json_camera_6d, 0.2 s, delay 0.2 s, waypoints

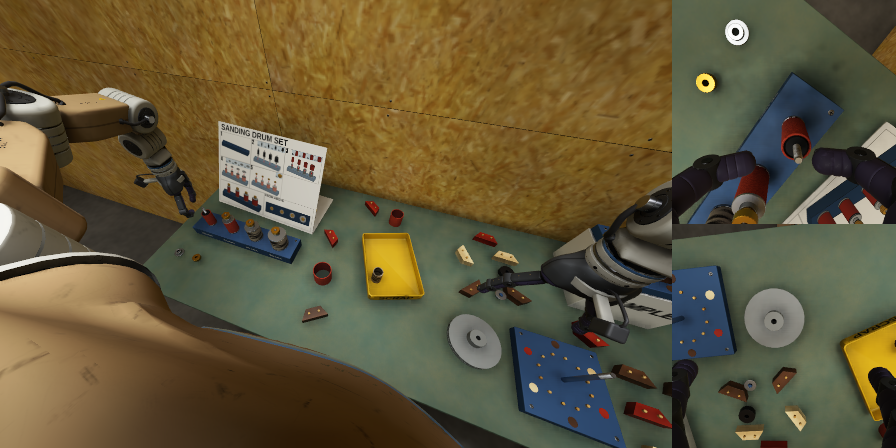R 339 144 391, 0 62 78, -88 -37 29, 126, tips 0 -74 146, 0 74 147. L -451 -52 710, 0 62 79, -31 -75 59, 38, tips 0 27 130, 0 -27 130. Base. Head 28 51. Camera 658, 0 -62 -78
{"right": {"position": [0.339, 0.144, 0.391], "rotation": [-0.469, 0.692, -0.549, -0.883, -0.368, 0.291], "gripper": 0.126, "thumb": [0.000, -0.074, 0.146], "index": [0.000, 0.074, 0.147]}, "left": {"position": [-0.451, -0.052, 0.710], "rotation": [-0.952, 0.239, -0.190, -0.305, -0.749, 0.588], "gripper": 0.038, "thumb": [0.000, 0.027, 0.130], "index": [0.000, -0.027, 0.130]}, "base": [0.000, 0.000, 0.000], "head": [0.488, 0.898]}

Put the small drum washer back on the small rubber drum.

{"right": {"position": [0.339, 0.144, 0.391], "rotation": [-0.469, 0.693, -0.548, -0.883, -0.368, 0.290], "gripper": 0.126, "thumb": [0.000, -0.074, 0.146], "index": [0.000, 0.074, 0.147]}, "left": {"position": [-0.509, 0.002, 0.675], "rotation": [-0.952, 0.239, -0.192, -0.306, -0.747, 0.590], "gripper": 0.037, "thumb": [0.000, 0.027, 0.130], "index": [0.000, -0.027, 0.130]}, "base": [0.000, -0.001, 0.000], "head": [0.487, 0.898]}
